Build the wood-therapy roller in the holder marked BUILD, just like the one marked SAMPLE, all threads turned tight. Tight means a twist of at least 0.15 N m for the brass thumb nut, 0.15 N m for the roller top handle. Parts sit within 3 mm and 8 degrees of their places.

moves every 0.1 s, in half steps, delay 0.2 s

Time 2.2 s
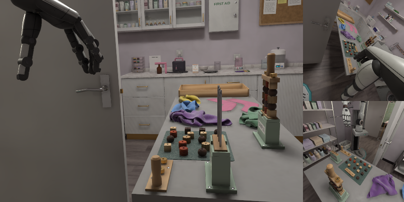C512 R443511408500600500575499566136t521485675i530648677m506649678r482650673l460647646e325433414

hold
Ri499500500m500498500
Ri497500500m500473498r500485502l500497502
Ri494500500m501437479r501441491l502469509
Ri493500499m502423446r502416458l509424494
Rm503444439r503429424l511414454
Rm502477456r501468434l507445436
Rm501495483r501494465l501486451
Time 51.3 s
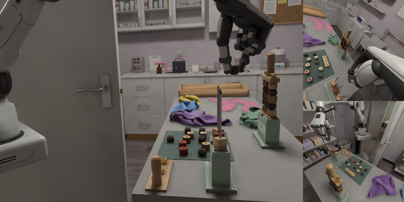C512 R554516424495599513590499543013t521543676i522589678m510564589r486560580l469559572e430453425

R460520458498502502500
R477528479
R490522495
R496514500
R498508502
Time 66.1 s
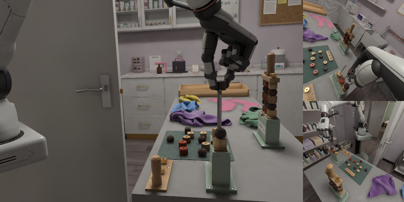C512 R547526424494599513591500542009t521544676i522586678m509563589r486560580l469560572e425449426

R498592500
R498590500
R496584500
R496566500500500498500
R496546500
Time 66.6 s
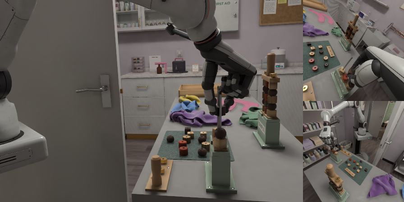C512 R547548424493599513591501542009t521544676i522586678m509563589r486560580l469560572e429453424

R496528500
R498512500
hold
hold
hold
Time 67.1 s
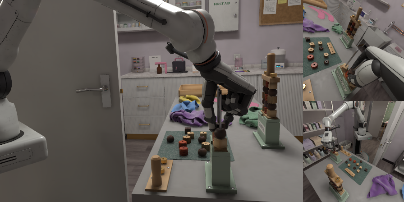C512 R547555424494599513591500542009t521544676i522586678m509563589r486560580l469560572e431454424

R496500502t501507498i501493498
R496502502t499500500i500499500
Rt500499500i500501500
R498494500t500499500i500502500
R498464500t501498500i500502500
R498430500t500497500i499502500
R498402500t500492500i499509500m500499506r500500504l501497503
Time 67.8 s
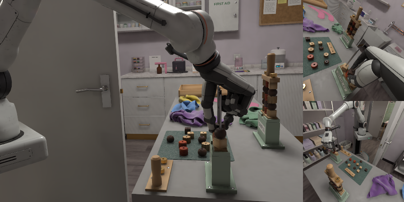C512 R547553424494599513591500542013t521542677i522589678m509563589r486560580l469560572e430453424

R498392500i500509500r500498505l500498504
R500386500m500499511r500496506l501497508
R498390506r500498508l500500505
R498412532m500501506l501500503
R498446564m500500503r500501505l501500502
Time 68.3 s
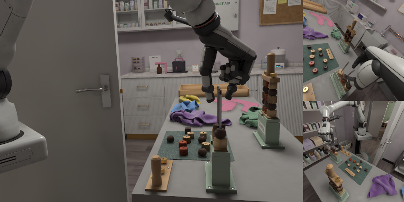C512 R547528424494599513591500542024t521535677i522598678m509562598r486557586l469556578e424448426

R499482592m499500503r500500503l501500502
R498512602500498500500m499500503r500500503l500500502
R497542598m500500503l500500502
R497562588m500500502
R496578578l501499502
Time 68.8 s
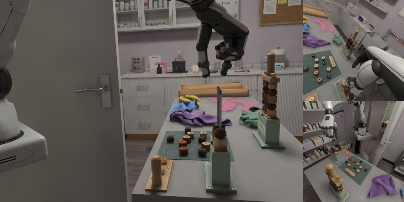C512 R547521445494599512590500543025t521534677i522599678m509562604r486557593l469557582e422446434

R496582570
R496586568
R496586568
R496588570
R496586568500498498500
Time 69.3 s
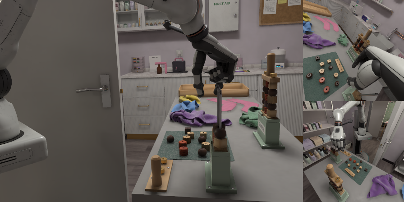C512 R548543466493599513590501543025t521534677i522599678m509562605r486557594l470556584e426449440

R496586568
R496586568
R496584566
R497580560
R497568546
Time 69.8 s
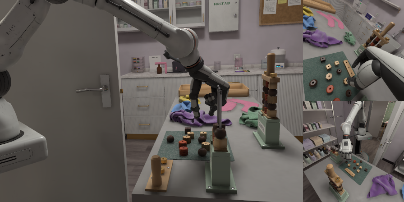C512 R548566485493599512590501544025t521534677i522599678m509562605r486557594l470556584e435456448

R498558530
R499538514
R498522502
R498510498
R498508498
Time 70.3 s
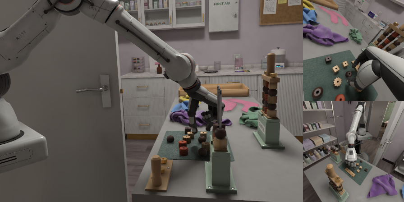C512 R548582495493599512590501544025t521534677i522599678m509562605r486557594l470556584e440462452

hold
R498500500
hold
hold
hold
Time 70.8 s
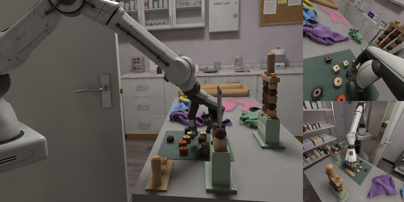C512 R548584495494599513590500544025t521534677i522599678m509562605r486557594l470556584e440463452

hold
hold
R500498498
hold
R498498498
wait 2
R498512498
R498528498
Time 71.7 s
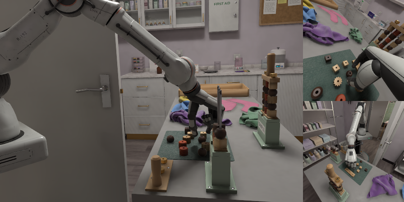C512 R548584494494599513590500544025t521534677i522599678m509562605r486557594l470556584e440463452

R498532498
R498526500
R498514500
hold
hold
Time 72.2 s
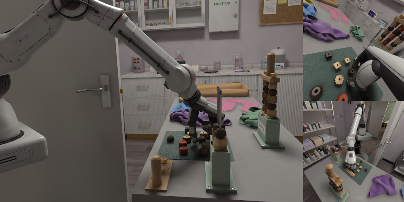C512 R548591494494599513590500544025t521534677i522599678m509562605r486557594l470556584e443466453

hold
Rt500503500i499496499
Rt500508500i500490500
Rt500501500i499498500
Rt500505499i500495499m500500499r500500499l500500499
Rt500501500i500496500m500500501r499500500l500500501
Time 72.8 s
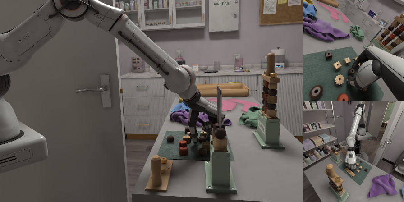C512 R548591494494599513590500544017t521539677i522593679m509562605r486557594l470556584e443466453

Rt500504500i500495500r499500500
Ri500496500m500500501r500500501
Rl501500500
Rt501507498i501492497m500500497r500500497l501500497
Rt501513497i502486496m500499495r500500496
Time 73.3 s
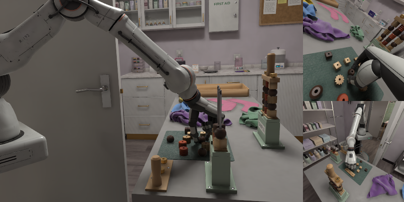C512 R548591494494599513590500544014t521540677i522590678m509561606r486557594l470556585e443466453

R498492498t501514496i502486496r500500496l501500496
R498464498t501515496m500500495r500500496l501501496
R500432494i502487496m500500495r500500496
R501410474i502486496r500500496l501501497
R499406450m500500496r500501496l500501497
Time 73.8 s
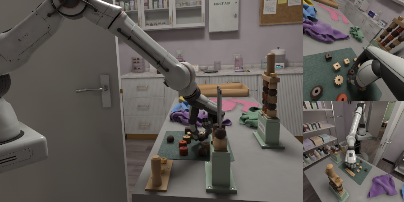C512 R548584494494599513590500544012t521542676i522588678m509561599r486557588l470557579e440462452

R501404438m500500496r500501496l500501497
R499406438
R499406440m500500496r500501496l500501497
R501406438
R501406438500502502500m500501497r499501497l500501497
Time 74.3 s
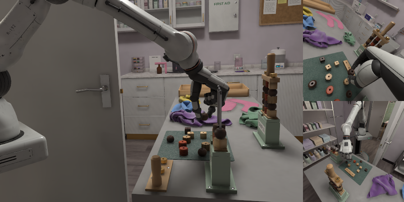C512 R548558479495599513590499543012t521542676i522588678m509561593r486558583l470558575e430452444

R501406438t502514496m500502498r499502498
R499406438
R500404436
R500408436m500501499r500502499
R500416430
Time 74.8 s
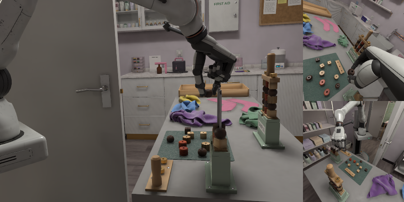C512 R548533461495599513591499542013t521542676i522588678m510563590r486560580l469559572e423447438

R499438418500500500500
R501462408
R499484416
R500496434
R498504462
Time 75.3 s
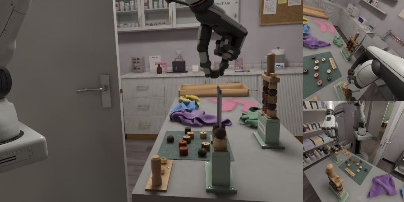C512 R548519440495599513591499542013t521542676i522588678m510564589r486561579l469559572e422447431

R497512486
R498510498
R498506500
R496502500
hold
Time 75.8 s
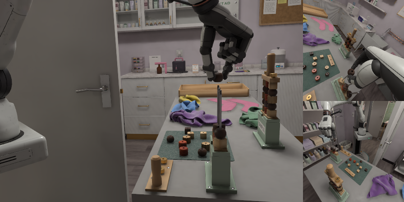C512 R548521434494599513591499542013t521542676i522588678m510564589r486561579l469559572e424448429

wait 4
R496498502
hold
hold
hold
R498500500
R502502500
R502506500
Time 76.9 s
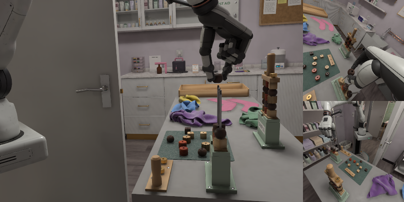C512 R548522434495599513591500542013t521542676i522588678m510564589r486561579l469559572e423447429

R500506500
R498506500
R498506500
R498508502
R496506502
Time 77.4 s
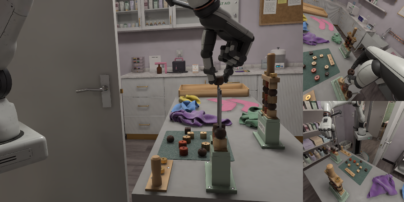C512 R549524434494599513591500542013t521542676i522588678m510564589r486561579l469559572e424448429

R496504500
hold
hold
hold
R498532500
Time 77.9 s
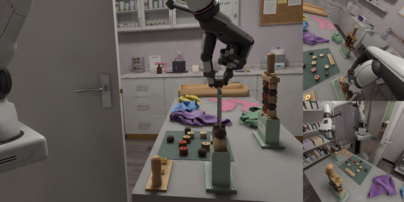C512 R549525434494599513591500542013t521542676i522588678m510564589r486561579l469559572e425448429

R498568500
R496592502
R496592500
R496582500
R496568500
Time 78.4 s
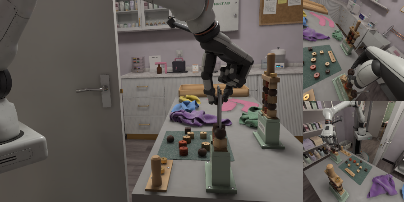C512 R549543434494599513590500543013t521542676i522588678m510564589r486561579l469559572e428451428

R496546500
R496528500
R496510500
R496502502
hold
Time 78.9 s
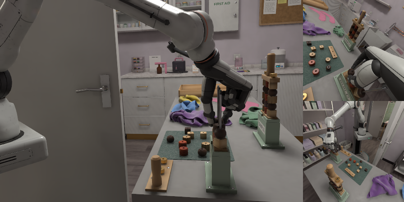C512 R549555434494599513591500542013t521542676i522588678m510564589r486561579l469559572e431454428

hold
R498500500t502511498i502489497
R498502500t501504499i501496499
Rt500499500i500501500
R498494500t500499500
R498466500t500498500i500502500
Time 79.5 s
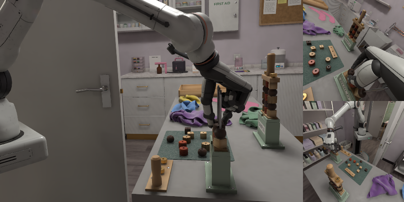C512 R549556434494599513591500542015t521541676i522589678m510564589r486561579l469559572e431454428

R498434500t500498500i500502500
R498410500t500495500i499507500m500499502r500499502l500499502
R498402500t500495500i499508500m500500503
R498394500m499498510r500497509l500499506
R496400506m499499508r500498506l502496506
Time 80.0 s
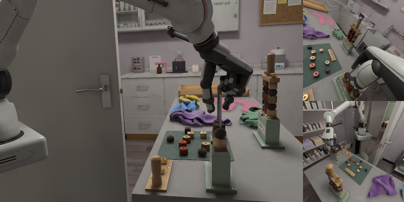C512 R549536434495599513591499542024t521535676i521597678m510564591r486560581l469558574e427450429

R490422533r500496506l501498508
R479456563m500500503r500498505
R473490586m500500503l500501504
R473516592m500500503l501500503
R475542586m500500503r500501502
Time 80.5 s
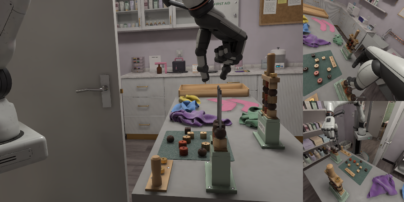C512 R546522446495599513591499542025t521534676i521600678m509562599r486556591l469556583e420445434

R476562573m500500503r500501502
R478574567m500500503r500501502
R479578563500498500500m500500503
R479580561m500500503
R479578561
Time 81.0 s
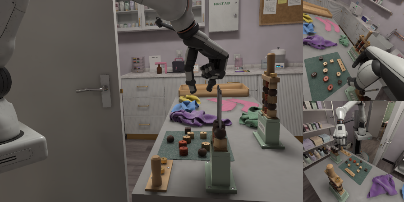C512 R541539467494599512590500543025t521534676i521599678m509561604r486557593l470556585e419444440

R479578561
R479580561
R479580561
R479578559
R481574557
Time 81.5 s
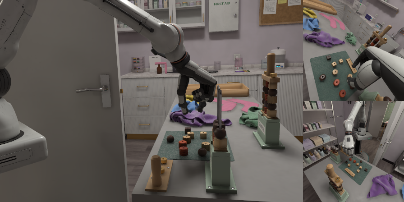C512 R536562484493599512590501543025t521534676i521599678m509561605r486557594l470556585e424447446

R483570553
R486560537
R491550523
R496532508
R498518502
